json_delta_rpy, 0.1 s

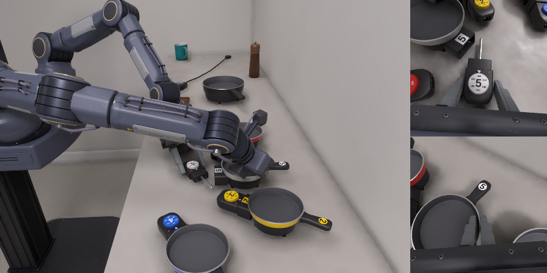R 739 -346 877, 47 44 -76, 68 -73 0, 6. L 563 -249 840, 31 -56 -77, -87 -49 0, 53. Camera 599 -996 1335, 1 88 -47, 100 -3 -4

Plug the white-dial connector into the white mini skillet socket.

{"right": {"position": {"x": 0.0, "y": 0.1, "z": 0.0}, "grip": 0.00}, "left": {"grip": 0.10}}
